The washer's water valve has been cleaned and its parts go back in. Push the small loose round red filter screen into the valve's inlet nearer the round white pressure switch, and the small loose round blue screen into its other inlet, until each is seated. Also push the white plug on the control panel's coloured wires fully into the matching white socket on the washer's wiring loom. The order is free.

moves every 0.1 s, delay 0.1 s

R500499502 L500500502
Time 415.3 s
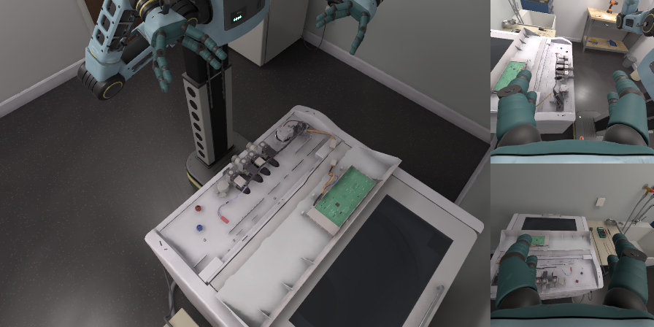C558 R476611378557543430427488433112t519434631i519566631m481566631r481434631e406653416 L569643455432542440430485569112t519566631i519434631m481434631r481566631e594667547

hold
Re507504494
Re511506491
Re515508488 L499499501
R501504500501500500500t500509500i500491500m500491500r500509500 L499501500501499501500t500490500i500510500m500510500r500490500
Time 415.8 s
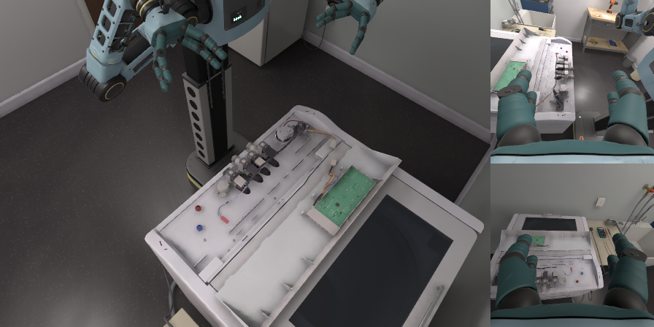C558 R476611378557543430427488433112t519434631i519566631m481566631r481434631e407654414 L569643455432542440430485569112t519566631i519434631m481434631r481566631e594667547

R505515499504501500500t500512500i500488500m500488500r500512500 L499504498504497502500t500488500i500512500m500512500r500488500
R510528496507502501500t500511500i500489500m500489500r500511500 L499508496509495503500t500489500i500511500m500511500r500489500
R515542494510503501500t500511499i500490499m500490499r500510499 L499512494513492505500t500489500i500511500m500511500r500489500
R519552492513503501500t500511500i500489500m500489500r500511500 L500515492517490506500t500489500i500511500m500511500r500489500
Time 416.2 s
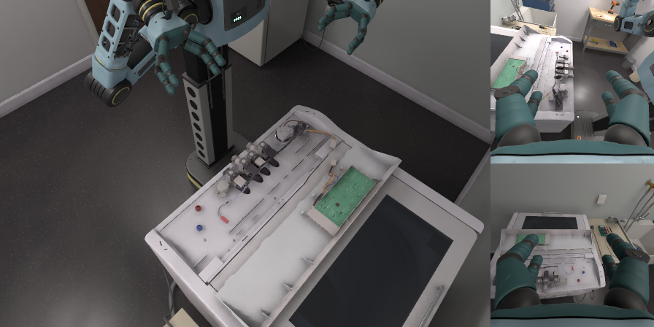C558 R478615377556545431426490433094t519445631i519555632m481555632r481445632e410657413 L569644454433543440428481567094t519555631i519444631m481444631r481556631e595667547

R522559491515503501500t500511500i500489500m500489500r500511500 L500517490518489508500t500489500i500511500m500511500r500489500
R523562490516504501500t500512500i500488500m500488500r500512500 L500519489519488508500t500489500i500511500m500511500r500489500
R524563491516505501500t500512500i500489500m500489500r500511500 L499519489520488508500t500489500i500511500m500511500r500489500
R526563491516506500500t500512500i500489500m500489500r500511500 L499519490520487508500t500489500i500511500m500511500r500489500
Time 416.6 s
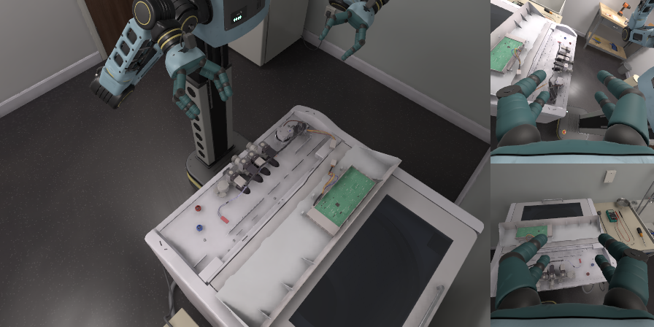C558 R485636373553557437423500436065t519461631i519542631m481542631r481458631e410664418 L569651450436551442423461551065t519540631i519458631m481458631r481542631e596665545

R528562492517506499500t500512500i500489500m500489500r500511500e499504504 L499518490520487508500t500488500i500511500m500511500r500489500
R530562492517507499500t500512500i500488500m500488500r500512500e502499498 L500518490519487507500t500488500i500512500m500512500r500488500
R532561492517508499500t500505500i500488500m500488500r500512500 L500518490519486507500t500494500i500512500m500512500r500488500
R534560492517509499500t500506500i500493500m500493500r500507500 L501518490518485506500t500494500i500506500m500506500r500494500
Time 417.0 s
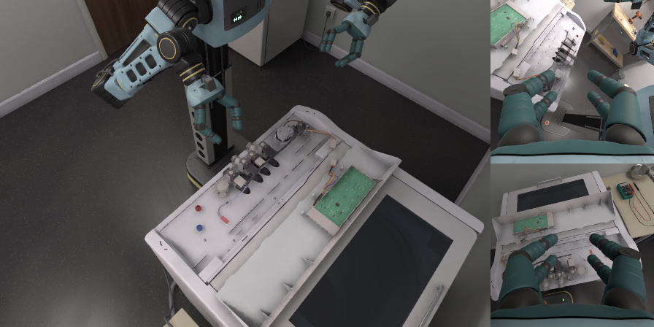C558 R493654370550567444420511442041t519474631i519531632m481531632r481469632e409665419 L569656447439557445421447532042t519527632i519469632m481469632r481531632e596664542

R537558495517510499500i500494500m500494500r500506500 L501518491518485506500i500506499m500506499r500494499
R540554497517511499500t500507498i500490497m500490497r500510497 L501517491517485506500t500492498i500509497m500509497r500491497
R539548499516512499500t500501500i500497500m500497500r500503500e520459466 L501515492516485506500t500499500i500503500m500503500r500497500
R536543498516513499500i500499500m500499500r500501500e529483471 L501515493516486506500t500501500
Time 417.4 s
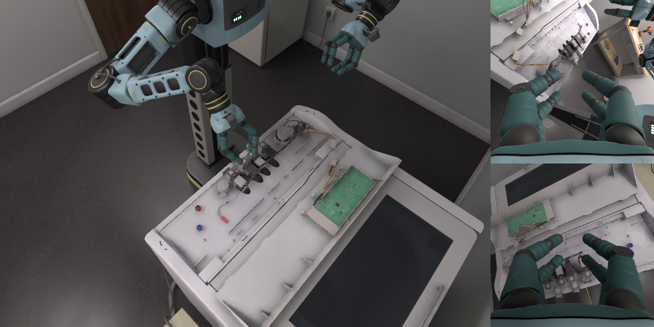C558 R506673368545576453414522454025t519480631i519521631m481521631r481479631e411658412 L569662443444564448422437507026t519520631i519478631m481478631r481522631e596663540

R538533500516514499500e547520478 L501515493516486505500i500498501m500498501r500502501
R545522505517514499500 L501515492516486505500
R554511510517515500500 L501516491517484505500
R559504514517515501500 L502516491516483505500
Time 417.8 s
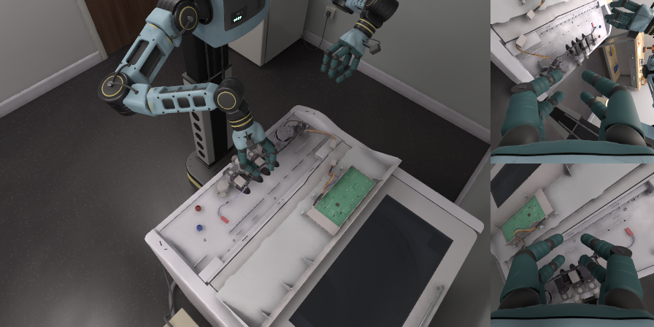C558 R518686367539584462409530473024t519480631i519520631m481520631r481480631e424659404 L570668440447570452427434483026t519521631i519479631m481479631r481521631e596662536

R562500518517516501500 L503516492516482505500
R563499522516517501500 L502515493515481505500
R564500525516517502500 L502514493515481504500
R564502526515518502500e576495506 L501515493516481504500
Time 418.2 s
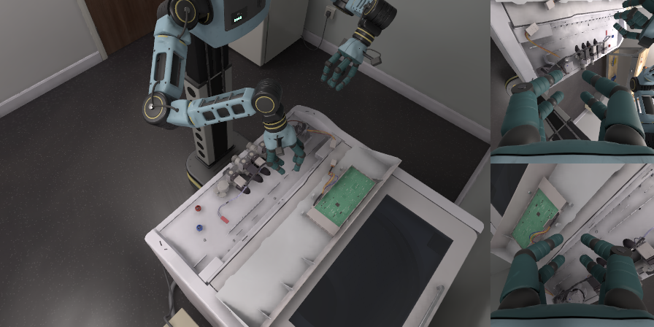C558 R537688372532591473406532496024t519480631i519520631m481520631r481480631e450668401 L571673437452576456437435457026t519521631i519479631m481479631r481521631e596661532

R561511526514517502500e569492510 L502515492516481504500
R558521525513517502500 L502515492516481504500
R555531524512516502500 L502515492515481503500
R552535523511516502500 L502515492514481503500
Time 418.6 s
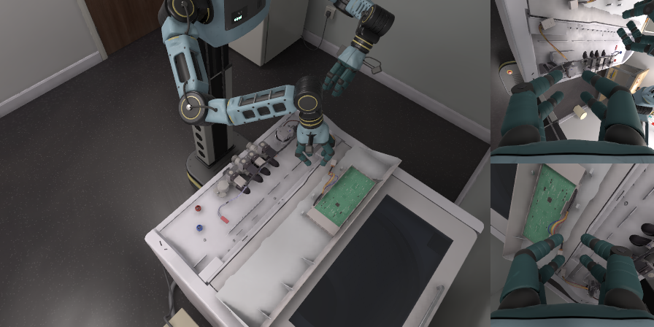C558 R558691379525595483406528519024t519480631i519520631m481520631r481480631e474667403 L572678434458582461451443434026t519521631i519479631m481479631r481521631e595660528

R542536519508513501500 L502514492513480503500
R530534514506509501500 L503513493513479502500
R516528509503505500500 L502512493513479502500
R507522504 L502512493513479501500
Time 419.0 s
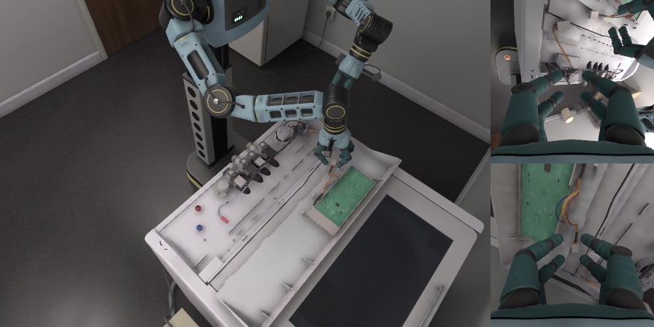C558 R573702386520597490410523536024t519480631i519520631m481520631r481480631e489666410 L573683431463586465470453417026t519521631i519479631m481479631r481521631e594659524

R501515502 L502512492513479501500
R499510501500501499500 L502513492513479501500
R499506500 L503513492512478501500
L503513493512478501500
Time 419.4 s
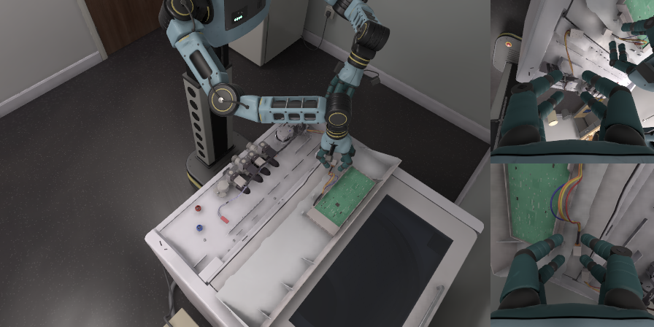C558 R575709387520597491410522538024t519480631i519520631m481520631r481480631e490667412 L574688428470591471494468405026t519521631i519479631m481479631r481521631e592657518

R499502501 L503512493511478500500
L503511493510478500500
L503511493510478499500
L504510493510477499500
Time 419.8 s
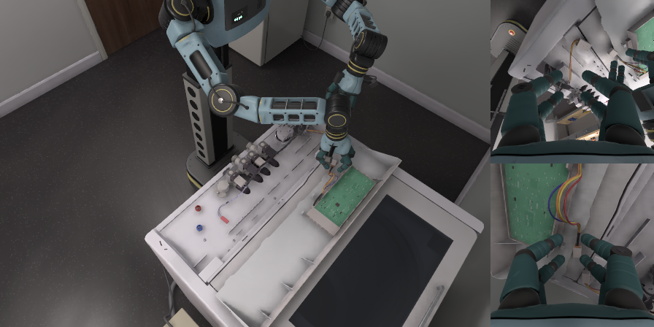C558 R575710387521597491411523539024t519480631i519520631m481520631r481480631e490667412 L576692426475594476516479403026t519521631i519479631m481479631r481521631e591657515

L503510493510477498500
L504510494509477498500
L503510494509478498500
L504510494509477499500
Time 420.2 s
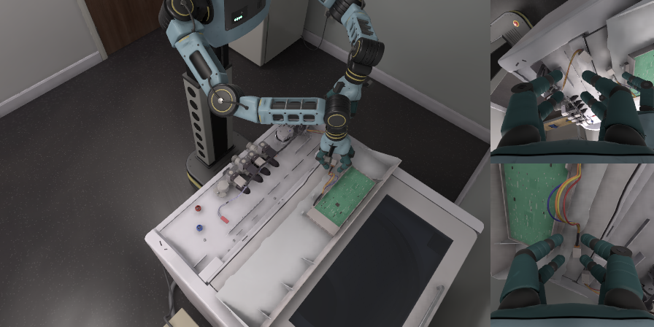C558 R575710387521597491411523539024t519480631i519520631m481520631r481480631e490667412 L577696424482597481540489409026t519521631i519479631m481479631r481521631e588656510

L504510493509477498500
L504509493508477497500
L504508493507477496500
L504508494506477496500
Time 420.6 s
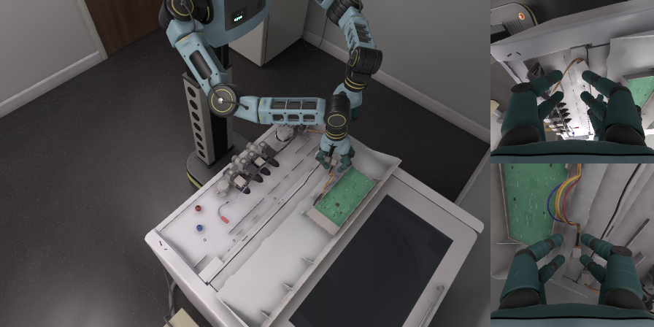C558 R575710387521597491411523539024t519480631i519520631m481520631r481480631e490667412 L579699421488598487562497421026t519521631i519479631m481479631r481521631e585654505

R499499501 L503507494506476496500
L504507494506476496500
L504507495506476496500
L504508495506477495500
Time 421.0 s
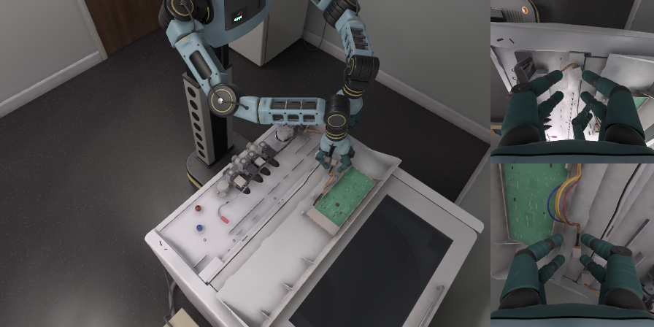C558 R575710387521597491411523539024t519480631i519520631m481520631r481480631e490667412 L580702419495600492580500440026t519521631i519479631m481479631r481521631e581653500

L503512495505480496500
L502516496504484497500
L502518498503489498500
L501517500
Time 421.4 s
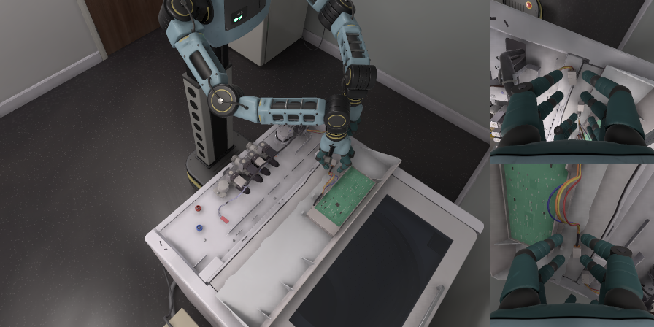C558 R575710387521597491411523539024t519480631i519520631m481520631r481480631e490667412 L582706417500600498592499460026t519521631i519479631m481479631r481521631e575651495

L500513501500497499500
L499510502
L499506502
L500504502
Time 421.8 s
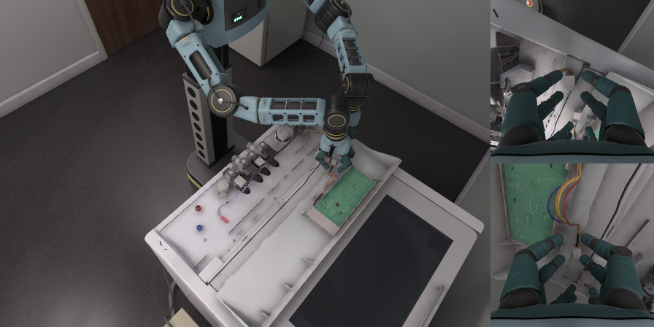C558 R575710387521597491411523539024t519480631i519520631m481520631r481480631e490667412 L582711416501600500594499466026t519521631i519479631m481479631r481521631e573652493

hold
hold
hold
hold
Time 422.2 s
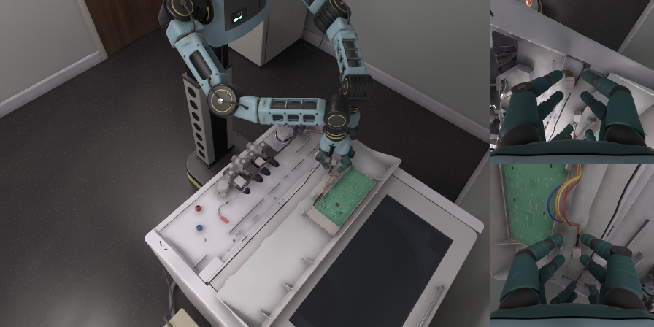C558 R575710387521597491411523539024t519480631i519520631m481520631r481480631e490667412 L582712416502600499594498466026t519521631i519479631m481479631r481521631e572653493

hold
R499499502 L499499503
R499498503 L499498504
L499498505
hold
R499499502
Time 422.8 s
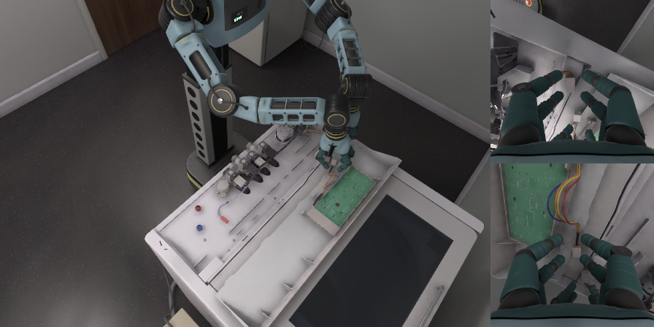C558 R575709387521597491411523539024t519480631i519520631m481520631r481480631e490667412 L582712417502600499594498466026t519521631i519479631m481479631r481521631e573653494

hold
hold
R498509502500501500500 L499509503501502501500
R498518503501502500500 L499518505501503501500
R497523503 L499522505501503501500
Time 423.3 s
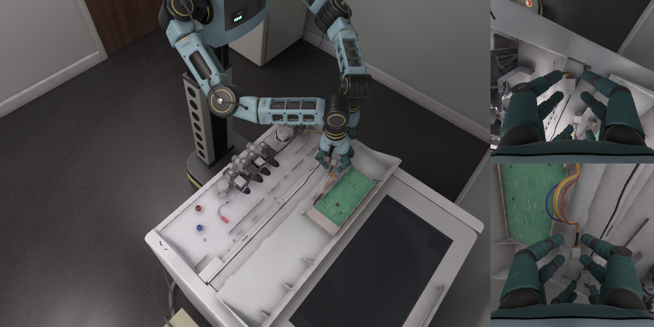C558 R575711387521597491411523539024t519480631i519520631m481520631r481480631e490668412 L582713417501600500594499465026t519521631i519479631m481479631r481521631e573653494

R498520503 L499520504
R499513502 L499513503
R499507502
hold
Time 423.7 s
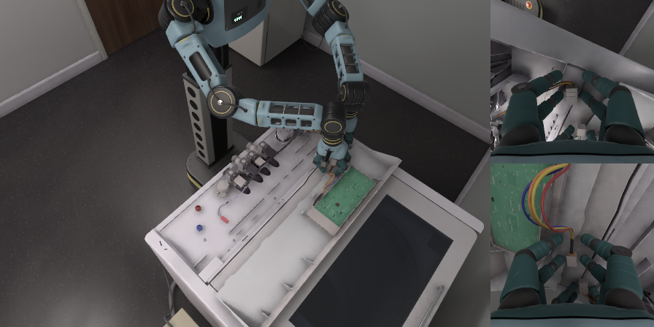C558 R574717388520598491411522541024t519480631i519520631m481520631r481480631e489670413 L582719418500600500593500463026t519521631i519479631m481479631r481521631e572655493

Rt500506500i500495500m500495500r500505500 Lt500495500i500505500m500505500r500495500
hold
Rt500506500i500495500m500495500r500505500 Lt500495500i500505500m500505500
Rt500506500i500495500m500495500r500505500 Lt500495500i500505500m500505500r500495500
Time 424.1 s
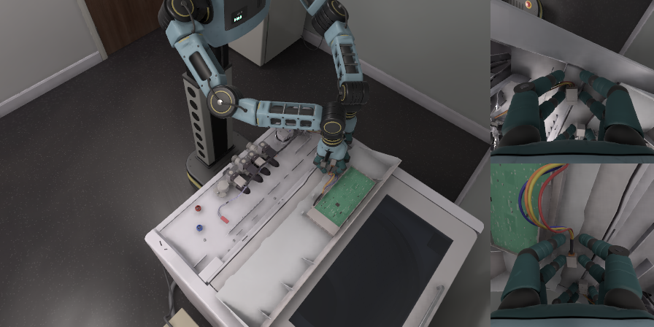C558 R574717388521597491411522541016t519484631i519516631m481516631r481484631e489670413 L582719418501600500593500463019t519517631i519482631m481482631r481518631e572656493

Rt500506500i500495500m500495500r500505500 Lt500495500i500505500m500505500r500495500
Rt500506500i500495500m500500499r500500499 Lt500495500i500505500m500505500r500495500
Rt500507499i500495500m500500499r500500499 Lt500495500i500505500m500500499r500500499
Rt500507499i500499500 Lt500495500i500505500m500500499r500500499
